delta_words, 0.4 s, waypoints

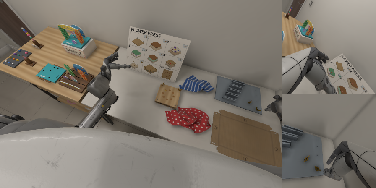R 788 664 258, 0 100 0, 80 1 60, 6, tips 16 35 134, 17 67 136, 7 47 80, -11 43 71. L -111 487 484, 76 23 61, 64 -10 -76, 104, tips 9 10 133, 25 -112 135, 6 -113 135, -11 -113 131. Base. Camera 736, 0 88 47, 100 0 0

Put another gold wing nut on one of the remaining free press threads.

R left 3 down 46 away 2 tipaway 0 close 1t500500500i500500499m500500500r500500500 L right 0 tipaway 0 B500500500
